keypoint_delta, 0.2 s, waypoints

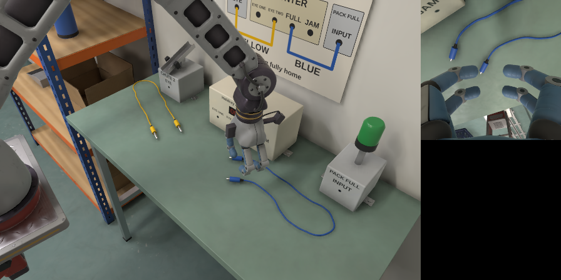R 81 606 573, -1 100 -1, 35 0 -94, 34, tips 18 -25 130, 18 25 130, -18 25 130, -18 -25 130. Camera 693, -1 68 74, 100 1 0

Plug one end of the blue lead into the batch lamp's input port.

R501524507517500508486500492t500500500i500500500m500500500r500500500
